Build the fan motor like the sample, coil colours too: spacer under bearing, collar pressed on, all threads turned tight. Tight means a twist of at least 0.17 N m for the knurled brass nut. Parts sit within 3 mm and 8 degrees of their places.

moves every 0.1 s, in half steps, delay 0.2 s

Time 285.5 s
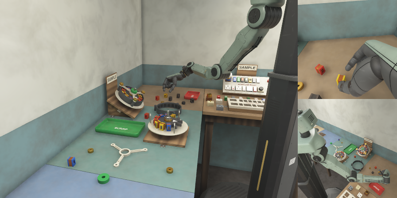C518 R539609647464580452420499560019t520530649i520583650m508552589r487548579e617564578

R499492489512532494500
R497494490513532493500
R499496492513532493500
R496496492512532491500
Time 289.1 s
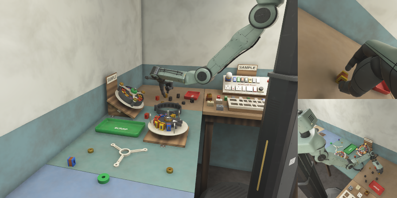C518 R536617642514597519556476580019t519530649i520583650m508552590r487548579e586562556

R500498500t500502500i500497500
R499498502t501505500i501494500
Rt500505500i501494500
Rt500505500i501494500
Rt500504500i501494500
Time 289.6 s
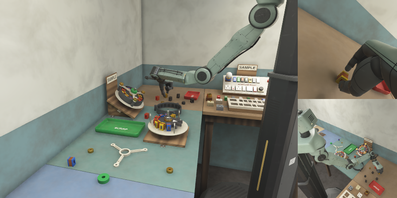C518 R536616642514597519556477580013t520533649i520579650m508552590r487548579e585562556

Rt500504500i500494500
Rt500501499i500497499
Rt501505498i501494498m500500498r500500499
Rt501508498i502492497m500499496r500500496
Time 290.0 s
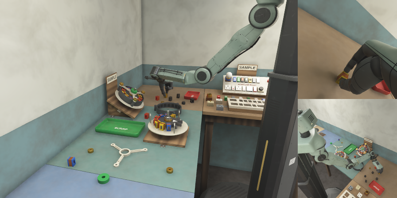C518 R536616642514597519556477580008t519536649i521574651m508552590r487548579e585562556

R500498500i501493498
R500494500t501509498m500500496r500500496
R500486500m500500496r500500497
R501466498500498500500m500500496r500500497
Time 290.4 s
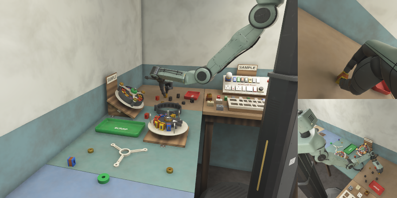C518 R536616642514597519556477580007t520536649i522573650m508551586r487548576e585562556

R500446493500496500500m500500496r500501497
R503442477500488500500
R505448461500480500500m500500496r500501497
R506462449500474500500
